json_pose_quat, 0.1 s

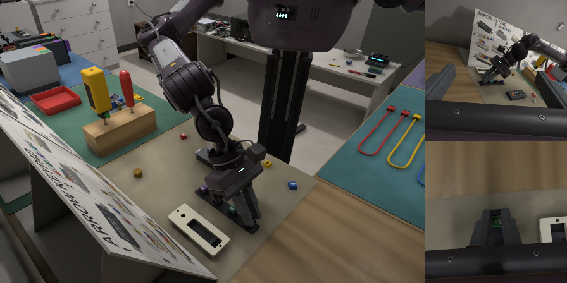R 631 -28 34, 25 46 -85, 88 -47 0, 14. L 528 300 272, 44 -90 -7, -82 -43 39, 110. Camera 1012 -11 501, -77 -20 -60, -25 97 0
{"right": {"position": [0.631, -0.028, 0.034], "rotation": [0.138, -0.826, -0.494, -0.234], "gripper": 0.014}, "left": {"position": [0.528, 0.300, 0.272], "rotation": [0.468, 0.685, -0.257, 0.496], "gripper": 0.110}}

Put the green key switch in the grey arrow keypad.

{"right": {"position": [0.630, -0.029, 0.042], "gripper": 0.000}, "left": {"position": [0.528, 0.301, 0.272]}}
